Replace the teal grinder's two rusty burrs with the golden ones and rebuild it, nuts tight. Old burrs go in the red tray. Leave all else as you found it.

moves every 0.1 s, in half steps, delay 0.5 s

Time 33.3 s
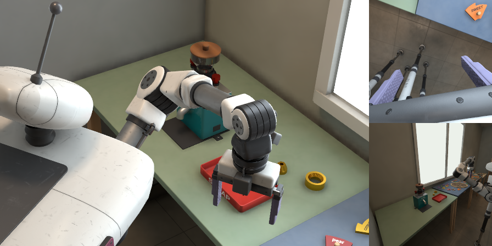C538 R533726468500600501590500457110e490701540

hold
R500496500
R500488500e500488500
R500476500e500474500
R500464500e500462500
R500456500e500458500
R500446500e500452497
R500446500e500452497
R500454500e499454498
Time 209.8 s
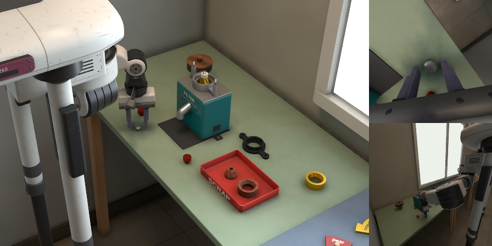C538 R467801634500600500401500489040e387705616

R501502502500500500500
hold
hold
R500498500
R500488500
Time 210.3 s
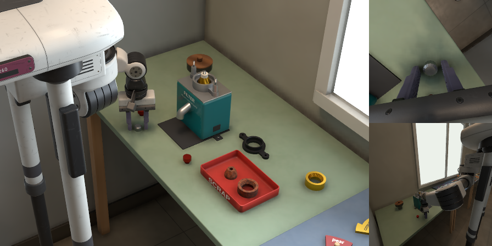C538 R467802634499600500401499489040e387706616

R500472500500498500500
R506440500500490500500
R515412502500478500500
R534392505500466500500
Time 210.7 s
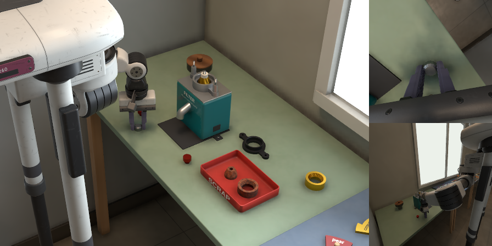C538 R468802635499600500401499489024e388706616

R552386508500458500500e527454516
R570388510498452501500
R583398512498448501500
R594408513500446500500
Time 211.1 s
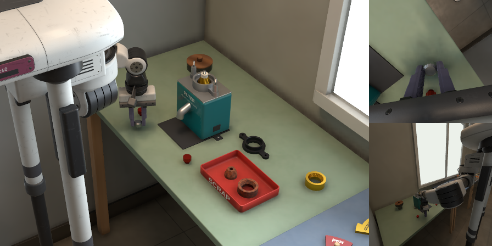C538 R468798634499600500401499488024e387702615

R603416514500448500500
R610424516500450500500
R612434516500452500500
R608452514502460499500
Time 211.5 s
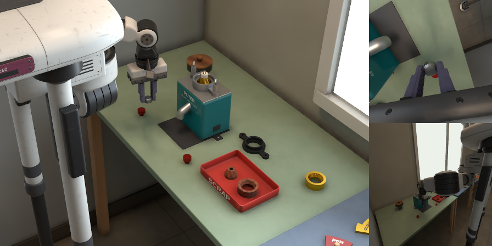C538 R476776636499600500407499463024e392692618

R594470513502470499500
R562494510502482499500
R531512505500492500500
R510514502
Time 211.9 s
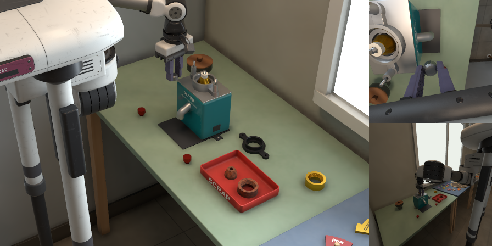C538 R496756638499600500428499431024e411683627

hold
hold
hold
R497502500502500499500
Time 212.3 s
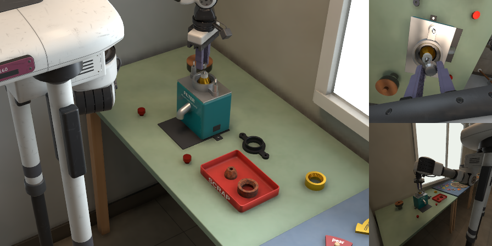C538 R517747641499600500448499414024e429679632

R497504500
R497508500
R499514498
R500516500
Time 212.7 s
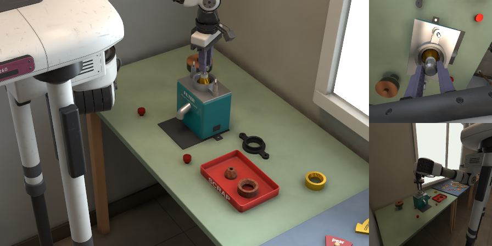C538 R519749641499600500450499413024e431680632

R500514500
hold
hold
R499504498500548500500
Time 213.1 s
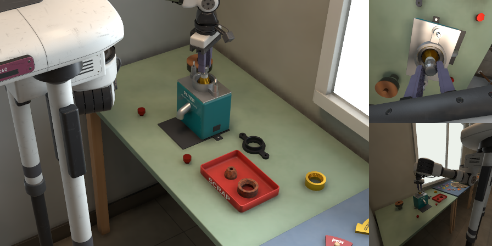C538 R519751641499600500450500413024e430680632

R499504498500596500500
R499504498500618500500e494534508
R499504498500620500500
R499504498498622501500
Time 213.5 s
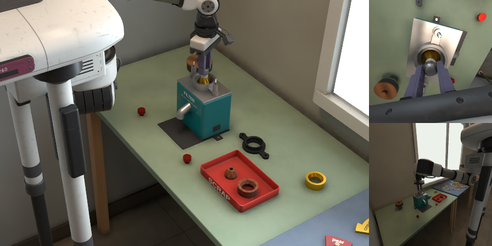C538 R519752641500600500450500413024e430681633

R499504498498622501500
R497504497500622500500
R497504497500622500500
R497504497498622501500
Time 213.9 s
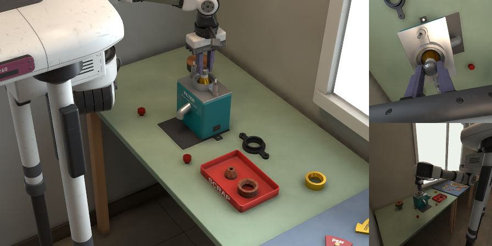C538 R519752642500600500408500461024e429684634

R497504497498622501500
R497504497498622501500e498528504
R497504497500622503500
R496504498501620502500
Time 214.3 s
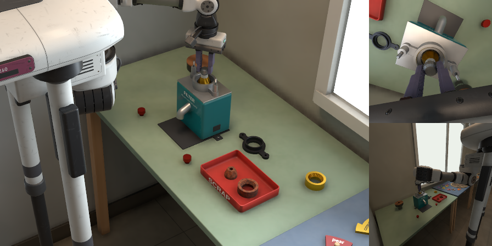C538 R519753642500600501411500545024e429689635

R496504498500620500500
R496504498500622500500
R497504500500622503500
R497504500501622502500
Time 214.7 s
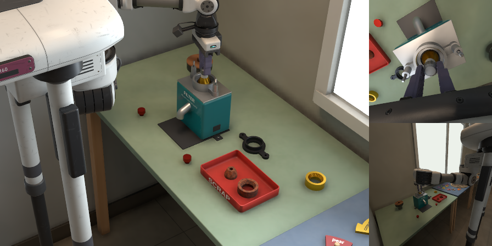C538 R519753641500600500477500597024e429693635

R497504500501622502500
R497504500501622502500
R497504500500622500500e501520502
R497504500498622501500
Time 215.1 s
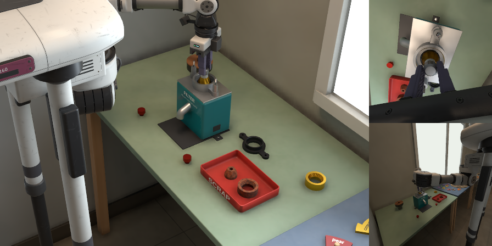C538 R519753641501600500559500581024e428697636

R499504498501620502500
R499504498501620502500
R499504498498614501512
R499504498498578501500
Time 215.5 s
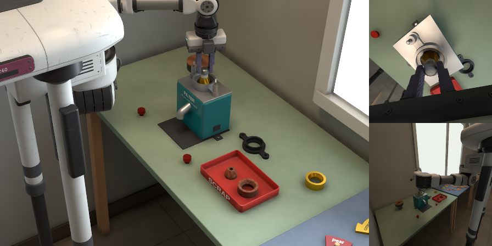C538 R519753641500600500600500507024e429699636

R499504498500536500500
hold
hold
hold
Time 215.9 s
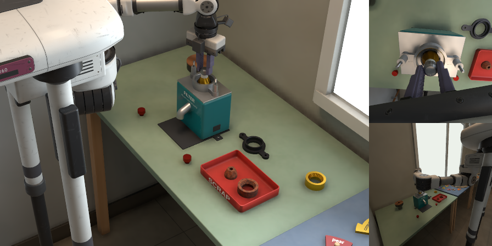C538 R519753641500600500570500429024e429701636

hold
hold
R500500500501452502500
R500500500501404502500
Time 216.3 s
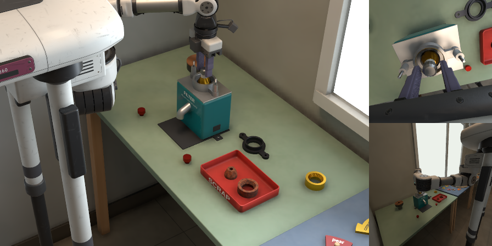C538 R519753641500600500550500413036e429702636

R500500500500382500500
R498500501499382498500e500500500
R498500501499380498500
R500500500500380500500
R500500500500380500500
R502500499500380500500
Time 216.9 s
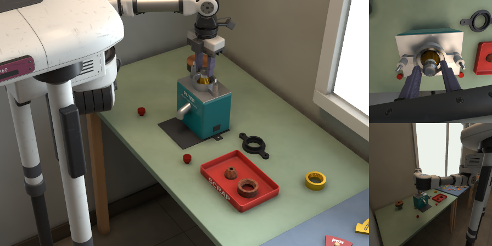C538 R519753641500600501575501434036e429701636

R500500500500380500500
R500500500500380500500
R500500500500380500500
R500500500500380500500
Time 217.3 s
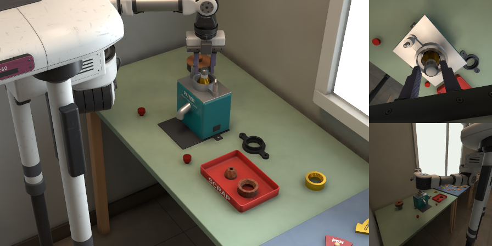C538 R519753641500600500599500515036e429700636

R500498500500380500500
R500498500500380500500
R500500500500380500500
R500500500502380499500
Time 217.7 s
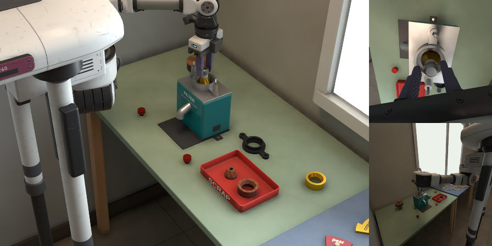C538 R519753641499600500553500585036e429697636

R500500500502380499500
R500500500500380500500
R500500500500380500500
R500500500500380500500
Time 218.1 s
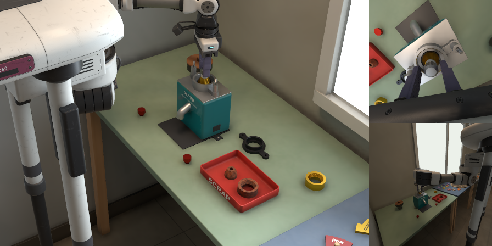C538 R519753641499600500469500595036e429694636

R500498500500380500500
R498498501500380500500
R500500500500380500500
R500500500500388500464e503482495
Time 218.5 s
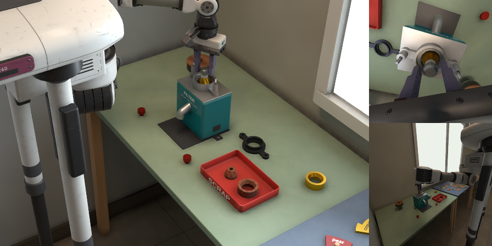C538 R519753641500600500407500538036e429690635

R500500500500424500500
R500500500500466500500
hold
hold
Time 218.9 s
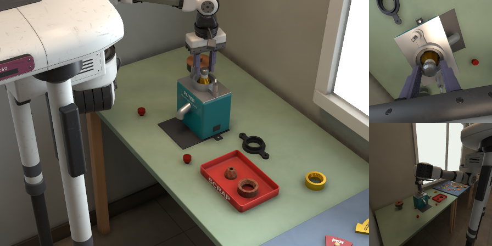C538 R519753641499600500411500454036e429684634

hold
hold
R499500498500548500500
R499500498500596500500
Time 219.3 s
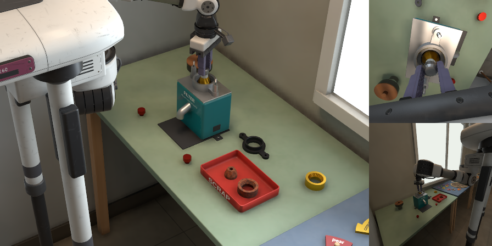C538 R519753642500600500449500414025e430682633

R499500498500620500500
R499500498500622500500
R499500498500622500500e498532507
R497500497500622500500
R497500497500624500500
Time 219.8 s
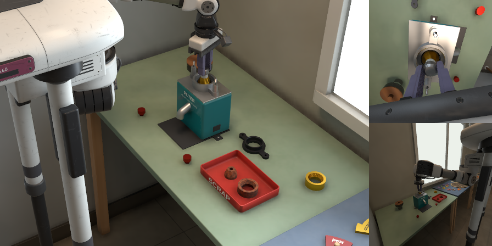C538 R519753642500600500441500420024e430682633

R497500497500624500500
R497500497498622501500
R497500497498622501500
R497500497500622500500
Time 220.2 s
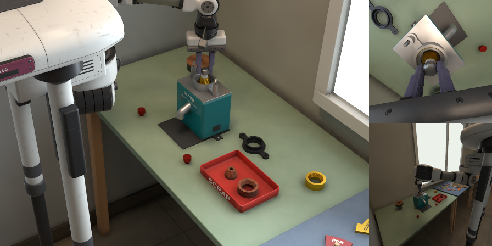C538 R519753642500600500400500492024e429687634

R497500497500624500500
R496500498501624502500e500522503
R496500498501622502500
R496500498500622503500
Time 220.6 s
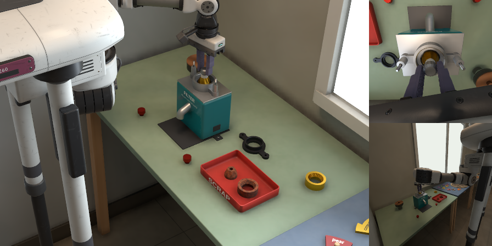C538 R519753642500600500430500571024e429692635

R496500498500622503500
R497500500500622500500
R497500500500622500500
R497500500500624500500
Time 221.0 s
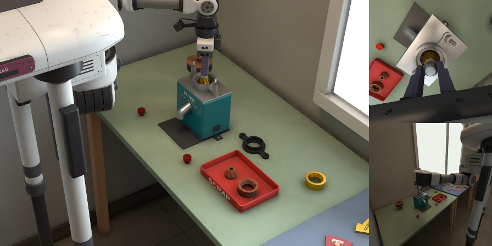C538 R519753641500600500520500598024e429695636

R497500500501624502500
R497500500501622502500e501516502
R497500500500622500500
R499500498500622500500
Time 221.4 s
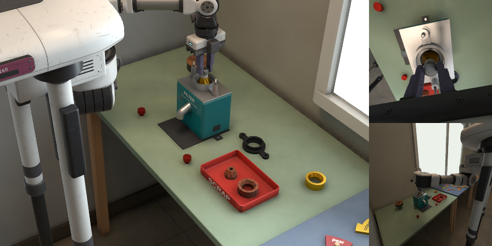C538 R519753641500600500587500549024e429698636

R499500498500614500512
R499500498500578500500
R499500498500536500500
hold
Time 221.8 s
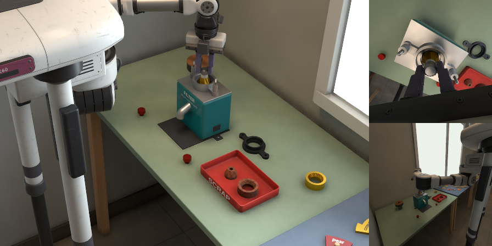C538 R519753641500600500597500475024e429701636

hold
hold
hold
hold
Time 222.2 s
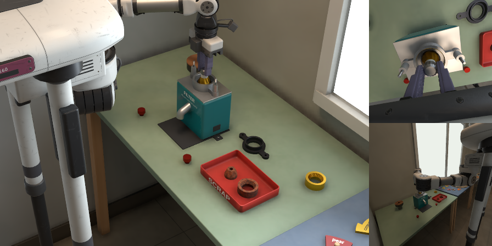C538 R519753641500600500554500416024e429702636

hold
R500500500500454500500
R500500500500404500500
R500500500500382500500
R500500500500380500500
R500500500500380500500
R500500500500380500500e500498500
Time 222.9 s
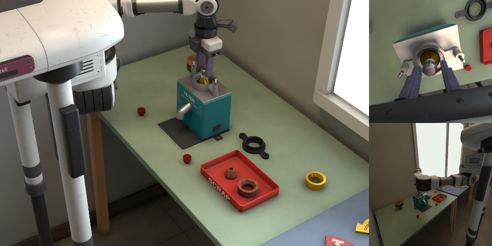C538 R519753641500600500550500413036e429703636

R500500500500380500500
R500500500500380500500
R500500500500380500500
R501498502500380500500
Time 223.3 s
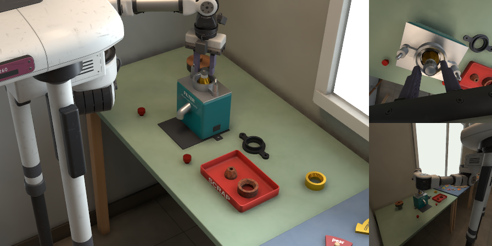C538 R519753641500600500596500472036e429700636

R498500501500380500500
R500500500500380500500
R500500500500380500500
R500500500500380500500
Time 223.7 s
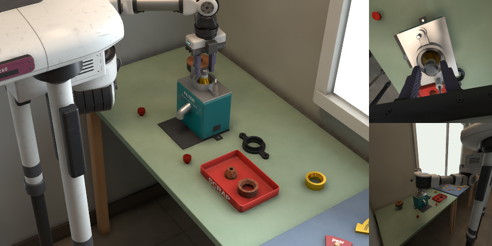C538 R519753641499600500584500555036e429699636

R500500500500380500500
R500500500502380499500
R500500500502380499500
R500500500500380500500
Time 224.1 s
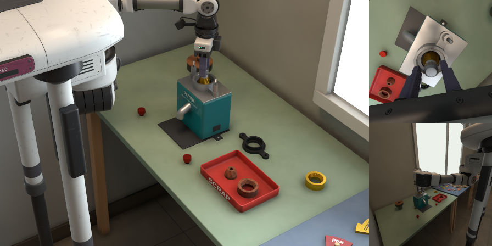C538 R519753641499600500523500597036e429696636

R500500500500380500500
R500500500500380500500
R500498500500380500500e499482496
R500498500500380500500
